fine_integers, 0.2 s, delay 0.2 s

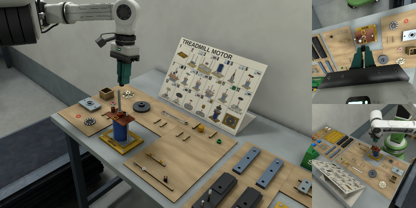R 651 11 243, -17 -9 -98, 1 100 -10, 11. Base. Camera 112 -620 686, 63 56 -55, 68 -73 3
65051,1129,24275,-335,-29634,1403,1117,0,0,0

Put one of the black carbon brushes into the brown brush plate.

65250,323,16671,36,-29688,1564,875,10,6,0
